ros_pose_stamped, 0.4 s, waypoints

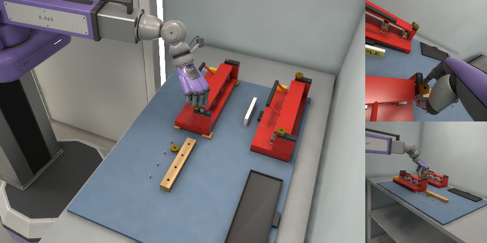R 708 98 129, -1 0 -100, 87 -49 -1, 13, tips 16 24 122, 15 72 123, 7 33 75, -8 29 69, -17 30 60. Base. Camera 1026 -629 820, -33 64 -69, 89 46 0
pose: {position: {x: 0.7078, y: 0.0983, z: 0.1290}, orientation: {x: -0.862, y: -0.506, z: 0.007, w: 0.002}}
gripper: {position: 0.0135}
thumb: {thumb_x: 0.0160, thumb_y: 0.0239, thumb_z: 0.1216}
index: {index_x: 0.0155, index_y: 0.0720, index_z: 0.1227}
middle: {middle_x: 0.0068, middle_y: 0.0329, middle_z: 0.0750}
ring: {ring_x: -0.0078, ring_y: 0.0292, ring_z: 0.0692}
little: {little_x: -0.0173, little_y: 0.0303, little_z: 0.0605}
base: {forward: 0.0000, left: 0.0000, turn_left: 0.000}

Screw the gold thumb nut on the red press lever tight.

pose: {position: {x: 0.7079, y: 0.0969, z: 0.1292}, orientation: {x: -0.546, y: -0.838, z: 0.001, w: 0.003}}
gripper: {position: 0.0163}
thumb: {thumb_x: 0.0151, thumb_y: 0.0221, thumb_z: 0.1216}
index: {index_x: 0.0154, index_y: 0.0724, index_z: 0.1227}
middle: {middle_x: 0.0059, middle_y: 0.0355, middle_z: 0.0846}
ring: {ring_x: -0.0086, ring_y: 0.0313, ring_z: 0.0759}
little: {little_x: -0.0172, little_y: 0.0310, little_z: 0.0659}
